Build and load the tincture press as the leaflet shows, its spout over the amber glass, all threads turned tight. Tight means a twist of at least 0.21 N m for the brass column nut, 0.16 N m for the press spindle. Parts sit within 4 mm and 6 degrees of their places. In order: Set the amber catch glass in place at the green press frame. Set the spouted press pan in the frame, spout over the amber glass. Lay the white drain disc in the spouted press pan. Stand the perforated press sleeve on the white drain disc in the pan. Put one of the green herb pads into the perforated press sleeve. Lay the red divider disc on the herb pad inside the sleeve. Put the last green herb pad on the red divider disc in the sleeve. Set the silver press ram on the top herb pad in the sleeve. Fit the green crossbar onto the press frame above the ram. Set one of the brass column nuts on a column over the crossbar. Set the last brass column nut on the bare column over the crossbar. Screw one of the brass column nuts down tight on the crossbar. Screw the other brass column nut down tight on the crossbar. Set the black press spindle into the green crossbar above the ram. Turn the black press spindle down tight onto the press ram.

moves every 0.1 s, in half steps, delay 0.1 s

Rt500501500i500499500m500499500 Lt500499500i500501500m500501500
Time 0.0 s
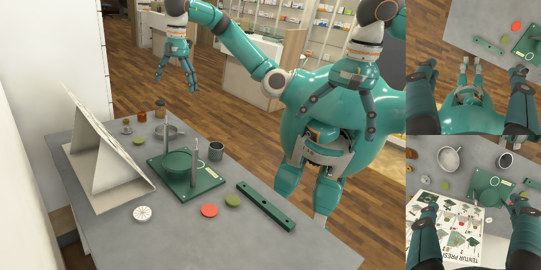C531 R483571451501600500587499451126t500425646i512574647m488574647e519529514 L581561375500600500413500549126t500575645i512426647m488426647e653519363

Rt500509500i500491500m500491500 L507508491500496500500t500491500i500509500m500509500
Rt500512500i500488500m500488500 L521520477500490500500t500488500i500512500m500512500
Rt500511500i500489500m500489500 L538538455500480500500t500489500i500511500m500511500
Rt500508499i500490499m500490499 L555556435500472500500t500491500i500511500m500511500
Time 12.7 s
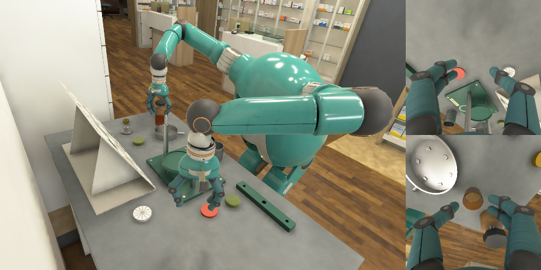C531 R460630510500600500408500539053t500464646i512534646m488534646e477548579 L506614358500600500400500492059t500539645i512463647m488463647e580544355

R502546498
R500540500
R500522500500500500500
hold
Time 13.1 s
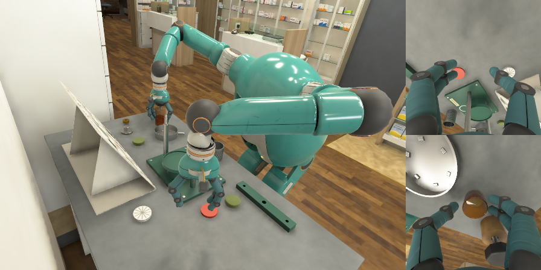C531 R461637510500600500407500536053t500464645i512534646m488534646e475549577 L506614358500600500400500492059t500539645i512463647m488463647e580544355

hold
hold
Rt500505500i500495500m500495500 L483510506
R500498500 L466520516
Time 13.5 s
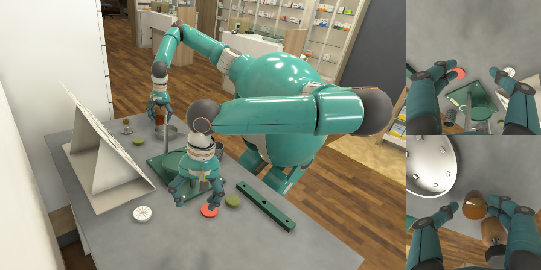C531 R461638510500600500407500536053t500464645i512534646m488534646e475550577 L506614358500600500400500492059t500539645i512463647m488463647e580544355

L442534527
Rt500505500i500495500m500495500 L423542534
R500502500t500505500i500495500m500495500 L410550538500498500500
L406554540
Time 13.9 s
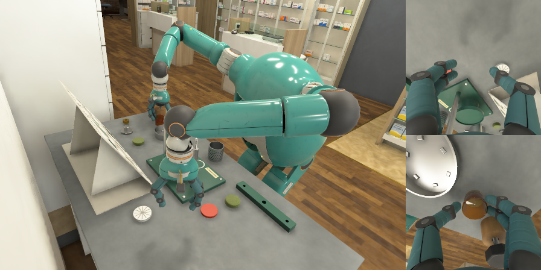C531 R461638510500600500407500536042t500470645i512529646m488529646e475549577 L492621364500600500400500492059t500539645i512463647m488463647e568547358

Rt500505500i500495500m500495500 L408554540
Rt500502500i500498500m500498500 L414550537
Rt500509498i500494499m500494499 L431538531
Rt500515495i500490497m500489497 L453528522
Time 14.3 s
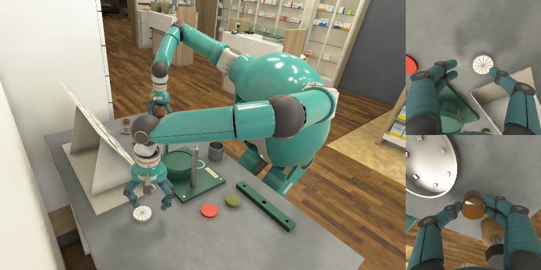C531 R461638510500600500407500536038t500472646i512526647m488527647e475549577 L473632372501600500400501491059t500539645i512463647m488463647e548555367

Rt500516494i500488496m500488496 L476514511
R500496500t500517494i500486496m500486496
R500476500500502500500t500516495
R504452497500506500500i500487497
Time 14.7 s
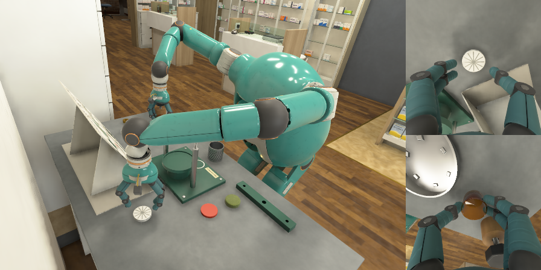C531 R461637510500600500407500536035t500474645i512526646m488526646e475549577 L469635374500600500400500491059t500539645i512463647m488463647e541559372

R521428479500512500500
R542416459500518500500
R567432436500522500500e482466455
R586460419500526498500e466458425 Le497494504
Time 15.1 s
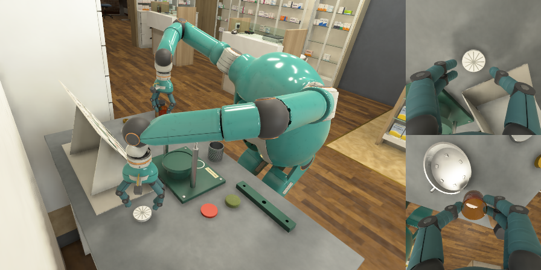C531 R467622504500600500411500546035t500474645i512526646m488526646e476547577 L469635374500600500400500491059t500539645i512463647m488463647e542559372

R595482410500528498500e457458397
R595496406500528498500e458460379
R590502403500530498500e468460363
R583500396498530498500e481464354
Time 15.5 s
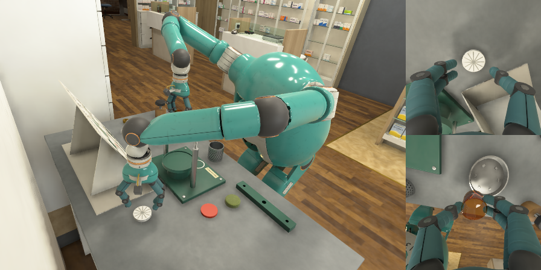C531 R487618485500600501422500562035t500474645i512526646m488526646e468538557 L469635374500600500400500491059t500539645i512463647m488463647e541558372

R571498389498530500500e494470350
R560498383498530500500e508480352
R547500377500530498500e519490357
R537506374500528498500e526500368
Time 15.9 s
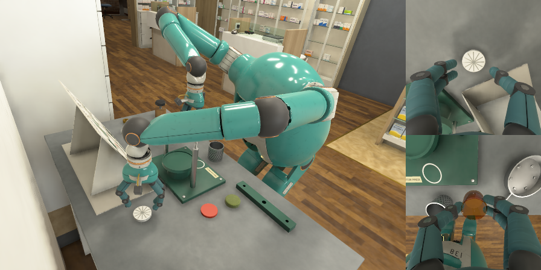C531 R501618460500600501437500578035t500474645i512526646m488526646e467531524 L469635374500600500400500491059t500539645i512463647m488463647e541558372

R528520379498526500500e528514381
R523536392498522500500e526528395
R514548429498516500500e518532426
R507552467498510500500
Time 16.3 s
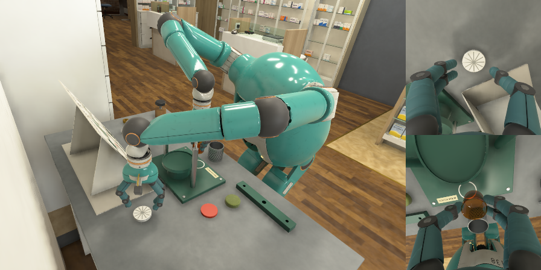C531 R507624436501600501452500588035t500474645i512526646m488526646e472534497 L469635374500600500400500491059t500539645i512463647m488463647e541558372

R501536490
hold
L500500500
hold
R500502500 L498504500
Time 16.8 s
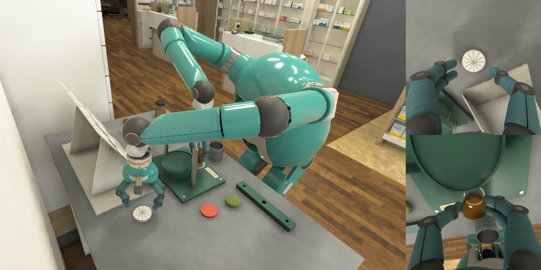C531 R508630434501600500455500589035t500474645i512526646m488526646e473538492 L469635374500600500400500491059t500539645i512463647m488463647e541558372

R498512500 L498516498
R498524502 L497530494500500498500
R500524502500502500500 L497536494
R500520500 L498532498
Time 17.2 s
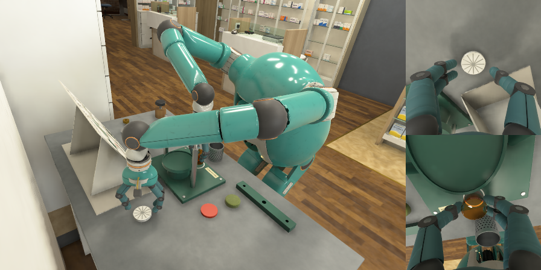C531 R508632434501600500455500589035t500474645i512526646m488526646e473539491 L468638374500600500400500491059t500539645i512463647m488463647e540560372

R500510500 L500522500
L500514500
hold
hold
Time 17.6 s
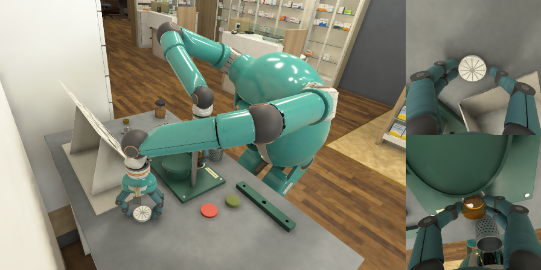C531 R508634434501600500456500590035t500474645i512525646m488526646e473541490 L468643373501600500400501491059t500539645i512462646m488462647e539563373

Rt500508498i500493498m500493498 L502504500t500495500i500505500m500505500
R500500500t500501500i500500501m500500501 L502502500
R500496500t500499500i500502500m500502500 L500502500
R498490500t500498500i500503500m500503500 Lt500495500i500505500m500505500
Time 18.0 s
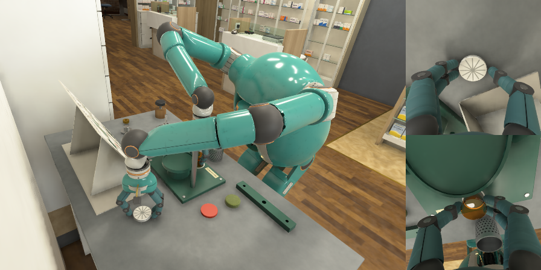C531 R508634434501600500456500590037t500472645i512526647m488527647e473541490 L468643374501600500400501491053t500536645i512465646m488465647e540563373

R498472500500498500500t500497500i500504500m500504500 L500504500t500495500i500505500m500505500
R497450504500496500500t500492500i500508500m500508500 Lt500495500m500505500
R485424520500490500500t500484500i500516500m500515500 Lt500495500i500505500m500505500
R470410542500482500500t500477500i500522500m500522500e490450573 Lt500499500i500501500m500501500
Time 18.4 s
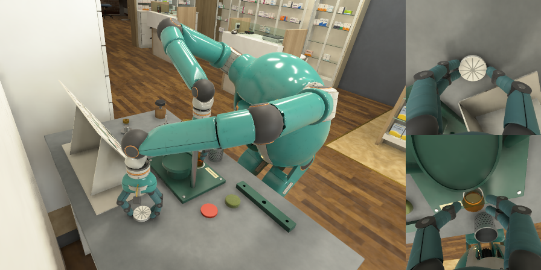C531 R507627435501600500454500589048t500467645i512532647m488532647e473538493 L468643374501600500400501491047t500532646i512468646m488469647e540563373

R450424572500476500500t500476500i500527500m500526500 Lt500496499i500503500m500503500
R435454594500474500500t500472500i500526500m500526500 Lt500495498m500503499
R425484607502472500500 Lt500494499
R423506609502470502500i500513499m500513499e475520630 Li500504499m500504499
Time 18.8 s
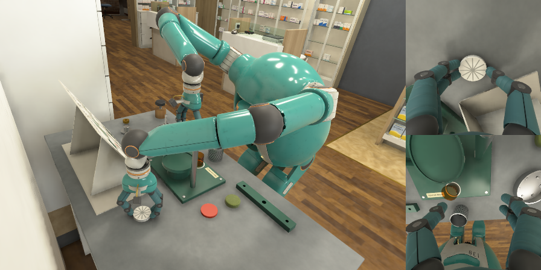C531 R496613451501600499439501579107t500437646i512562648m488561647e468531514 L468643374501600500400501491045t500531645i512469647m488469647e540563373

R423522607502470502500t500494499e485524627
R425534605502470500500t500497500e494532622
R430548600502472500500t500499500e499542611
R436558588500476502500e507538596
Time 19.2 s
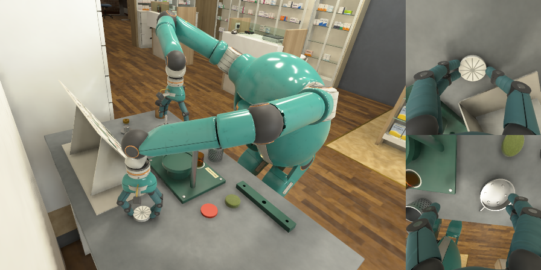C531 R480618474500600500423500564125t500428645i512571647m488570647e465536541 L468643374501600500400501491045t500531645i512469646m488469646e540563373

R453558564500482502500e506534561
R473550537502488500500e500524530
R488530515502494500500
hold
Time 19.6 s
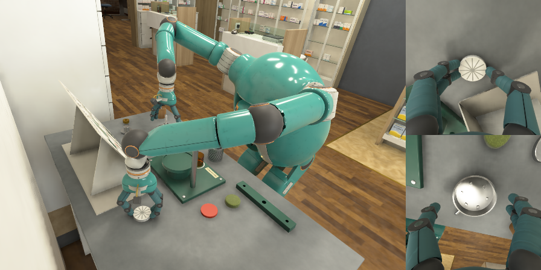C531 R471630486500600500416500554125t500428646i512571647m488570647e466544556 L468643374501600500400501491045t500531646i512469646m488469646e540563373

R500500500
hold
R500502500t500505500i500496500m500496500
R502514498t500506500i500495500m500495500
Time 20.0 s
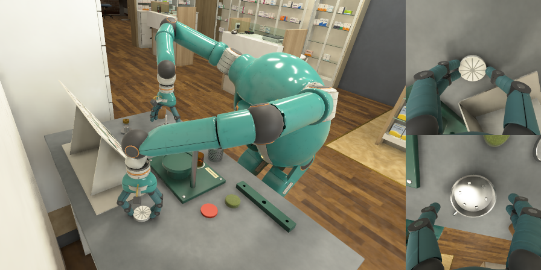C531 R471630486500600500416500554125t500428646i512571647m488570647e465544556 L468643374501600500400501491045t500531646i512469646m488469646e540563373

R504528499m500495500
R504538499t500503500i500496500m500495500
R500540500t500502500i500496500m500495500
R498530500t500502500i500496500m500495500
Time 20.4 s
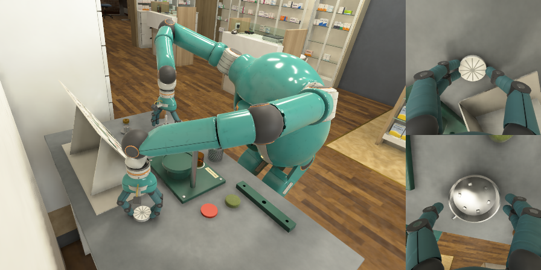C531 R472636486500600500416500554112t500435646i512565647m488563647e464546554 L468643374501600500400501491045t500531646i512469646m488469646e540563373

R500518500t500502500i500496500m500495500
Rt500503500i500496500m500495500
R500502500t500503500i500496500m500499500
Rt500503500i500496500m500501500
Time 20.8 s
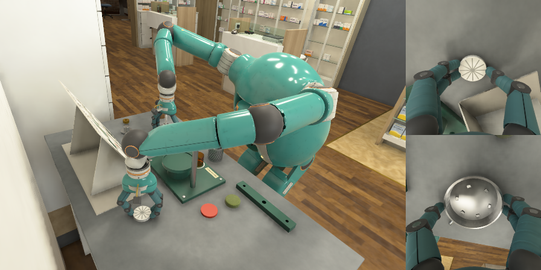C531 R472639486500600500416500554104t500438646i512560647m488558647e463548553 L468643374501600500400501491045t500531646i512469646m488469646e540563373

Rt500503500i500496500
Rt500503500i500496500
Rt500502500i500501500
Rt500508501i500493501m500492501
R500494500t500519501i500485501m500484501
R500476500t500527500i500477500m500478501
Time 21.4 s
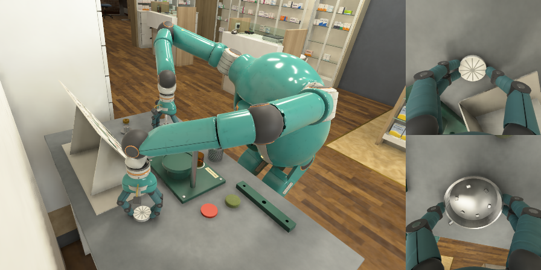C531 R472639486500600500416500554098t500442646i512557647m488558647e463548553 L468643374501600500400501491045t500531646i512469646m488469646e540563373

R500452500498498500500
R500420500500494500500t500528499i500477500m500479500e519466521
R500394498500492500500e523460521
R500378498500492500500e525460524
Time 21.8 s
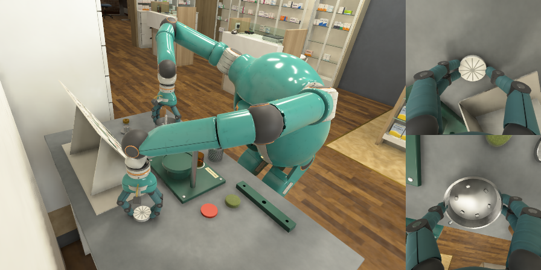C531 R472626486500600500414500552096t500443646i512555647m488556647e466544556 L468643374501600500400501491045t500531646i512469646m488469646e540563373

R500374500500490500500e525462522
R500372500500490500500e524464515
R500374498502490500500e519466507
R504374488502488500500e513464490
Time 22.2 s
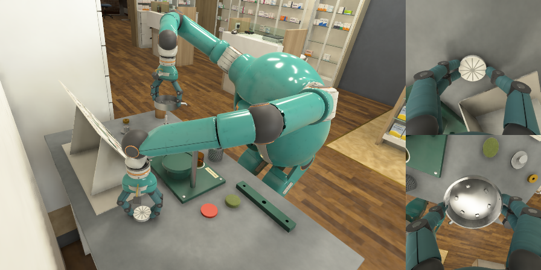C531 R472599486500600499411500546096t500443646i512555647m488556647e471536561 L468643374501600500400501491045t500531646i512469646m488469646e540563373

R508384471500488500500e508460469
R519420434500488500500e499456431
R530460399502488500500e492458398
R534484379502488500500e490466378
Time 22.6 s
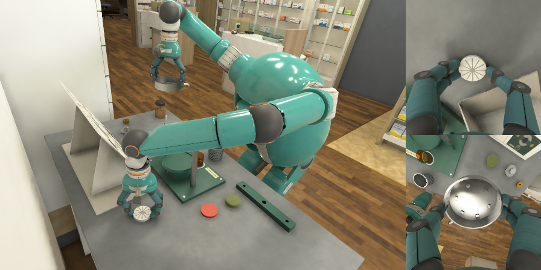C531 R475579477500600500407500537096t500443646i512555647m488556647e473528555 L468643374501600500400501491045t500531646i512469646m488469646e540563373

R535496376500488500500e496474376
R537500378498488500500e504482377
R537500378498488500500e515488377
R535500376500488500500e522496378
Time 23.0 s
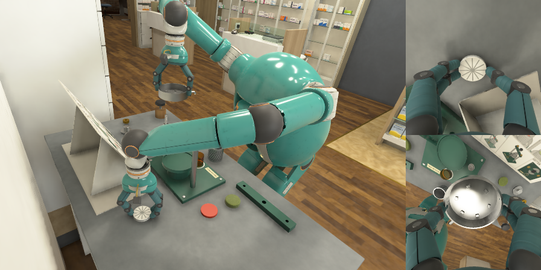C531 R483578450500600500404500529096t500443646i512555647m488556647e472522528 L468643374501600500400501491045t500531646i512469646m488469646e540563373

R535504378500488500500e528504379
R531528389498488500500e527516393
R527556407498488500500
R514592443498490502500
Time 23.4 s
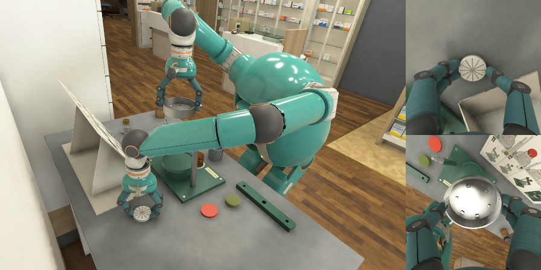C531 R490582425500600500402500520096t500443646i512555647m488556647e477523502 L468643374500600500400500491045t500531646i512469646m488469646e540563373

R503616476498490502500
R498624498498490500500
R498616502500492500500e480548487
R498594500500494500500e488538486
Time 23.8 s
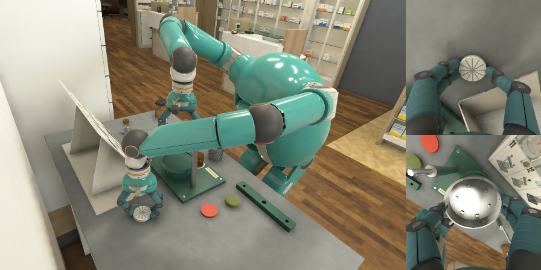C531 R491606420500600500401500513096t500443646i512555647m488556647e475533493 L468643374501600500400501491045t500531646i512469646m488469646e540563373

R500566500500496500500e491530489
R500534502e494514499
R498510502
R498500500498500500500
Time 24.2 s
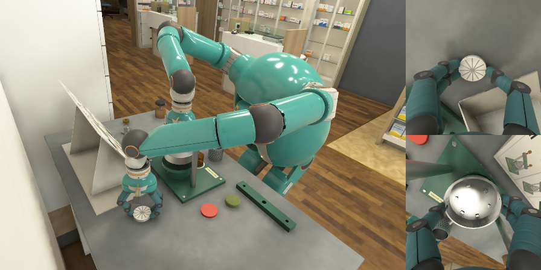C531 R491618420500600500401500510096t500443646i512555647m488556647e473540491 L468643374501600500400501491045t500531646i512469646m488469646e540563373

hold
R500498500
R500500500
R498510500500498500500
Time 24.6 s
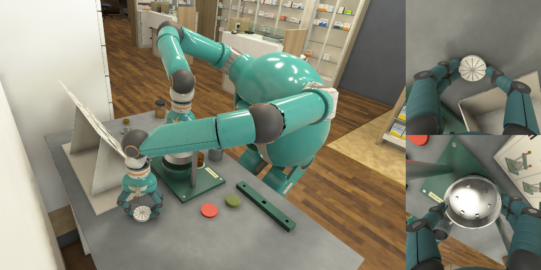C531 R491618420500600499401500510096t500443646i512555647m488556647e473540491 L468643374501600500400501491045t500531646i512469646m488469646e540563373

R498522500
R498522500
R498518500
R500514500
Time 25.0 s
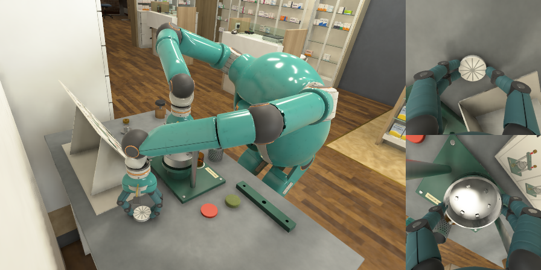C531 R491622420500600499400500509096t500443646i512555647m488556647e472542490 L468643374501600500400501491045t500531646i512469646m488469646e540563373

R500512500
hold
hold
R500500500
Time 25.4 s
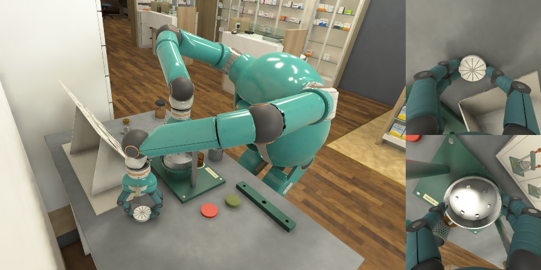C531 R491624420500600499400500509096t500442646i512555647m488556647e472543490 L468643374500600500400500491045t500531646i512469646m488469646e540563373

hold
Rt500521500i500483500m500484500
Rt500507501i500494501m500495501
R500498500t500499500i500501500m500501500 L500500498
R500496500t500498500i500502500m500502500 L500480498
R500490500t500497500i500503500m500503500 L500452500
R500472500t500496500i500504500m500504500 L500412502500502500500
R494454503500502500500t500494500i500506500m500507500 L502386502500504500500
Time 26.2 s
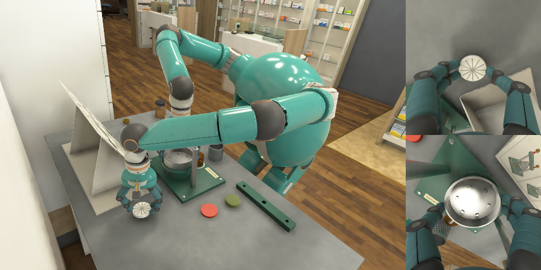C531 R491622420500600500400500509102t500439646i512558647m488559647e472542490 L468636373501600500400501491045t500531646i512469646m488469646e540561373

R464448515500518500500t500496500m500504500 L502370502500506500500
R428454529500534500500e488474547 L505370507500506500500
R399472543502548500500 L511376526500508500500
R386488551502558500500 L524388550500508500500e523434509
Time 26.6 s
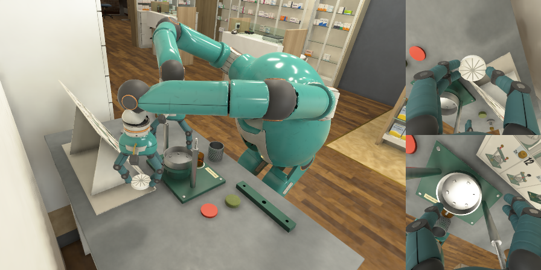C531 R480612425499600499403500526112t500434646i512563647m488564647e471538496 L469609374500600500400500495045t500531646i512469646m488469646e543548373

R385498559500564498500 L538416580500508500500e530438504
R390500568500566500500 L549446601500506500500e532448500
R404500584500568500500 L555476614500506498500
R422502599500568500500i500501500 L557498619500508498500
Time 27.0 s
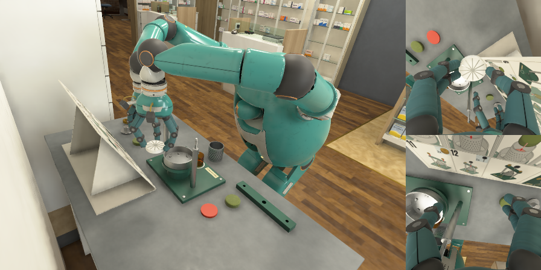C531 R456611438500600500426500568112t500434646i512563647m488564647e466537509 L477593393500600499400500501045t500531646i512469646m488469646e549536374

R443512609500568500500e492488592 L553524616500508500500
R463530610502564500500 L548548605502506500500
R478564586500558500500 L538580580502506498500
R487592555500552500500 L523600552502506498500
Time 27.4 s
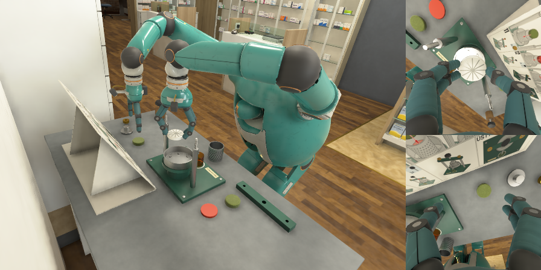C531 R445616461500600500467500594112t500434646i512564647m488564647e464536529 L488600416499600499400499506045t500531646i512469646m488469646e551532375

R492588527502540500500 L511594524e478530501
R497564510500526500500 L503568506500502500500
R502534502500512500500 L502536502
hold
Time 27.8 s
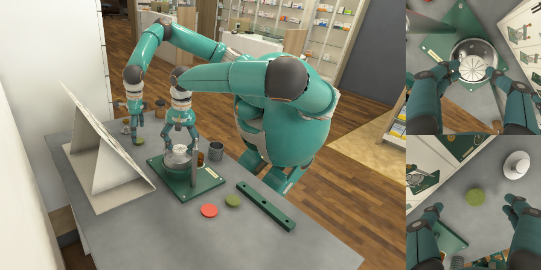C531 R444632466500600500493500600112t500434646i512564647m488564647e461542533 L491617421500600499400500509045t500531646i512469646m488469646e547537375

hold
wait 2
R502518500t500504500i500497500m500497500 L497510496
R504536501498500500500t500512500i500489500m500489500 L493518493
R502542500i500489500 L495526495
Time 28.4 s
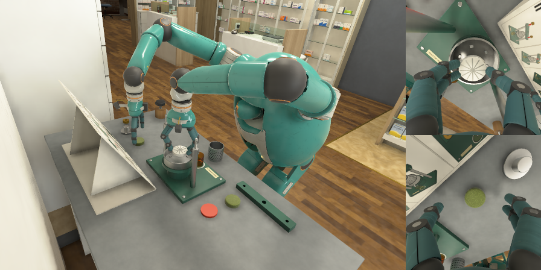C531 R444634466500600500493500600111t500435646i512564647m488563647e461543532 L491618421500600500400500509045t500531646i512469646m488469646e546539375

R500534500t500509500i500489500m500489500 L498526500
R500524502t500505500i500489500m500489500 L500520500
R500514500t500504500i500489500m500489500 L500514500
R500508500t500505500i500489500m500489500
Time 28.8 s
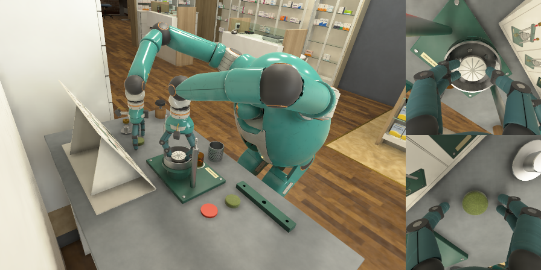C531 R445641467500600500493500600087t500447646i512551647m488550647e460547531 L490624420500600500400500509045t500531646i512469646m488469646e545541375

Rt500507500i500495500m500496500
Rt500508500i500495500m500495500
Rt500509500i500496500m500495500
Rt500498500i500498500m500498500
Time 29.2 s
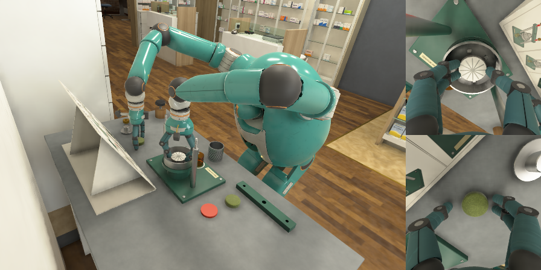C531 R445642467500600500493500600072t500453646i512542647m488543647e460547531 L490624420500600500400500509045t500531646i512469646m488469646e544542375

Rt500502500i500494500m500494500
Rt500502499i500494499m500494499
hold
Rt500504500i500495500m500495500 Li500503500m500503500
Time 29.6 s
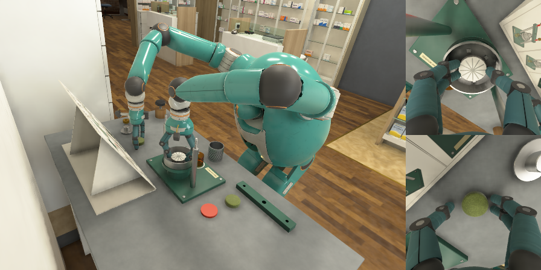C531 R445642467500600500493500600064t500457646i512537647m488538647e460547531 L490624420500600500400500509045t500531646i512469646m488469646e544542375

R500498500t500505500i500494500m500494500 Lt500498499i500501500m500502500
Rt500506500i500494500m500494500 L500498500t500501500i500499500m500499500
Rt500506499i500494499m500494499 Lt500502500i500498500m500498500
Rt500506499i500494499m500494499 L500494500t500503500i500497500m500497500
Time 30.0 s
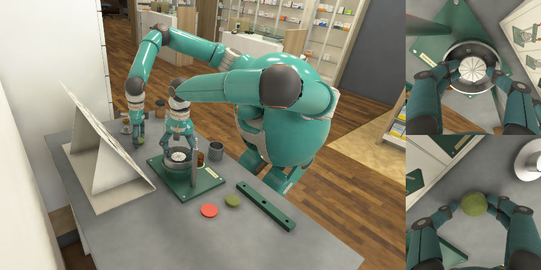C531 R445642467500600500493500600052t500462645i512531646m488531646e460547531 L490624420500600500400500509046t500532646i512468646m488469647e544542375

Rt500505500i500496500m500496500 L500480500t500502500
R500502500t500499501i500497501m500497501 L502460500t500502500i500499500m500499500
Rt500502500i500500501m500500501e503492496 L526456520
Rt500505499i500498499m500498499 L560466552
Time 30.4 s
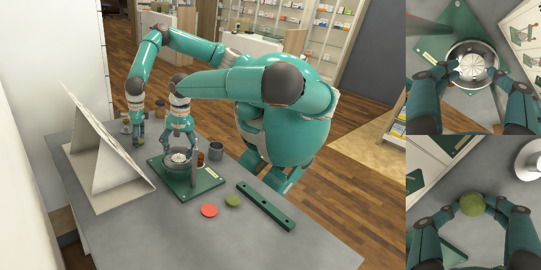C531 R445642466500600500493500600045t500466645i512527646m488528646e460547531 L490620420500600500400500509051t500534646i512466646m488467647e546540375

R500500500t500507499i500497499m500497499 L585484574e513464510
Rt500508499i500495499m500495499 L596500583e504466519
Rt500507499 L598514584502498498500e493474525
L596522583
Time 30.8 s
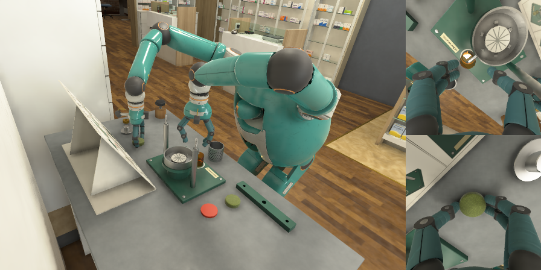C531 R445642467500600500493500600043t500467645i512527646m488528646e460546530 L506616434499600499400500509051t500535646i512466646m488467647e548533377

L578528567
L554532548
L531524526
hold
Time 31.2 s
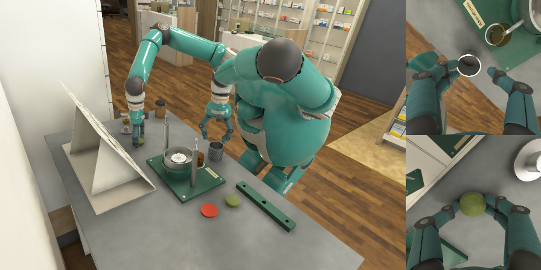C531 R445642467500600500493500600043t500467645i512527646m488528646e460546530 L523621448500600500400500508051t500535646i512466646m488467647e543530384

L502502502
hold
Lt500501500m500499500
L498502500t500509500i500491500m500491500
L498506500
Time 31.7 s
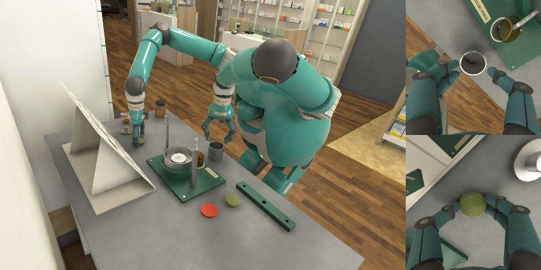C531 R445642467500600500493500600043t500467645i512527646m488528646e460546530 L525622450500600501400500508052t500535646i512466646m488467647e542531385

L500508502m500492500
L500510502
L500510502
L500510500t500501500
